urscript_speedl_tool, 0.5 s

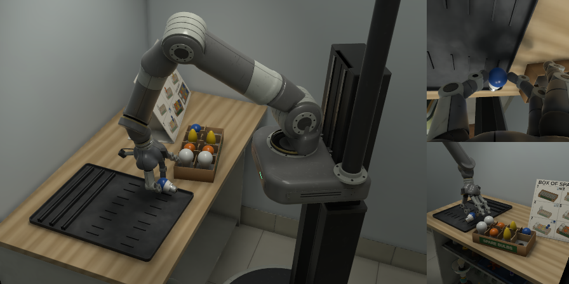R -154 1089 1372, 23 96 15, 19 -20 96, 37, tips 0 -31 176, 30 99 174, 0 30 178, -30 106 171. Base. Camera 1160, 1 56 83, 100 -3 0

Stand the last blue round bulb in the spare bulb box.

speedl(in_tool([0.020, 0.180, -0.123, 0.17, 0.44, -0.31]), a=5)
rq_move(217)
set_thumb([0.000, 0.000, 0.000])
set_index([0.000, -0.009, 0.004])
set_middle([0.000, 0.000, 0.000])
set_ring([0.000, 0.000, 0.000])
set_base([0.000, 0.000, 0.000])
